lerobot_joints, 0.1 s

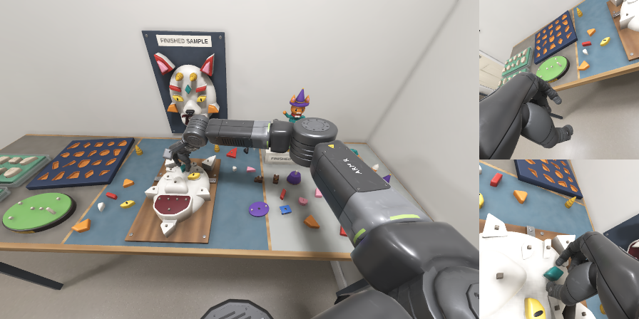R joints 88 19 -93 75 70 -50 28, 599 7 83, 2 0 -100, 81 58 1, 18, tips 15 24 124, 15 70 125, 7 44 70, -10 41 62, -22 40 56. L joints 86 118 -65 137 93 -67 23, 274 419 224, 0 0 -100, -100 0 0, 24, tips 15 -20 124, 15 -74 125, 6 -44 74, -10 -40 66, -21 -39 59. Torso joints 293. Base. Camera 90 -27 550, 69 -27 -68, -35 -94 2
{"right_j1.pos": 87.7, "right_j2.pos": 18.6, "right_j3.pos": -92.9, "right_j4.pos": 75.2, "right_j5.pos": 69.6, "right_j6.pos": -50.2, "right_j7.pos": 28.0, "right_grip.pos": 18, "right_thumb_x.pos": 15.4, "right_thumb_y.pos": 24.0, "right_thumb_z.pos": 124.3, "right_index_x.pos": 15.3, "right_index_y.pos": 69.5, "right_index_z.pos": 125.2, "right_middle_x.pos": 6.7, "right_middle_y.pos": 43.9, "right_middle_z.pos": 69.7, "right_ring_x.pos": -10.3, "right_ring_y.pos": 40.9, "right_ring_z.pos": 61.9, "right_little_x.pos": -21.7, "right_little_y.pos": 39.9, "right_little_z.pos": 56.1, "left_j1.pos": 85.8, "left_j2.pos": 117.8, "left_j3.pos": -64.6, "left_j4.pos": 136.6, "left_j5.pos": 93.0, "left_j6.pos": -66.6, "left_j7.pos": 22.7, "left_grip.pos": 25, "left_thumb_x.pos": 14.9, "left_thumb_y.pos": -19.5, "left_thumb_z.pos": 124.2, "left_index_x.pos": 15.2, "left_index_y.pos": -74.3, "left_index_z.pos": 125.0, "left_middle_x.pos": 6.3, "left_middle_y.pos": -43.7, "left_middle_z.pos": 74.3, "left_ring_x.pos": -10.0, "left_ring_y.pos": -40.0, "left_ring_z.pos": 66.0, "left_little_x.pos": -21.4, "left_little_y.pos": -39.1, "left_little_z.pos": 59.4, "t1.pos": 293.1, "forward.pos": 0.0, "left.pos": 0.0, "turn_left.pos": 0.0}

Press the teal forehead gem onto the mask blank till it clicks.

{"right_j1.pos": 88.5, "right_j2.pos": 18.8, "right_j3.pos": -92.4, "right_j4.pos": 75.6, "right_j5.pos": 70.1, "right_j6.pos": -51.1, "right_j7.pos": 27.9, "right_grip.pos": 16, "right_thumb_x.pos": 15.4, "right_thumb_y.pos": 27.0, "right_thumb_z.pos": 124.3, "right_index_x.pos": 15.3, "right_index_y.pos": 67.5, "right_index_z.pos": 125.2, "right_middle_x.pos": 6.7, "right_middle_y.pos": 43.9, "right_middle_z.pos": 74.7, "right_ring_x.pos": -10.3, "right_ring_y.pos": 39.9, "right_ring_z.pos": 65.9, "right_little_x.pos": -20.7, "right_little_y.pos": 38.9, "right_little_z.pos": 60.1, "left_j1.pos": 85.8, "left_j2.pos": 117.8, "left_j3.pos": -64.6, "left_j4.pos": 136.6, "left_j5.pos": 93.0, "left_j6.pos": -66.6, "left_j7.pos": 22.7, "left_grip.pos": 25, "left_thumb_x.pos": 14.6, "left_thumb_y.pos": -19.5, "left_thumb_z.pos": 124.2, "left_index_x.pos": 15.6, "left_index_y.pos": -74.1, "left_index_z.pos": 125.2, "left_middle_x.pos": 6.3, "left_middle_y.pos": -43.7, "left_middle_z.pos": 75.0, "left_ring_x.pos": -10.0, "left_ring_y.pos": -40.0, "left_ring_z.pos": 65.3, "left_little_x.pos": -20.7, "left_little_y.pos": -38.6, "left_little_z.pos": 59.5, "t1.pos": 293.1, "forward.pos": 0.0, "left.pos": 0.0, "turn_left.pos": 0.0}
